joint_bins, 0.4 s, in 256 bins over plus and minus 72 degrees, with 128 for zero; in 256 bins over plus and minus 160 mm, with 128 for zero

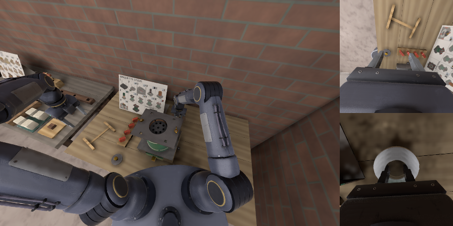R joints -13 69 -12 73 -13 42 42, 566 -106 821, 0 0 -100, -39 -92 0, 37. L joints 24 12 -2 90 -19 70 46, 401 449 1106, 0 0 -100, 92 -39 0, 72. Torso joints 587. Base. Camera 46 -4 1592, 60 -4 -80, -6 -100 0

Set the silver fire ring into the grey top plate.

123 108 130 131 127 146 129 94 128 128 128 128 128 128 128 167 128 128 128 128
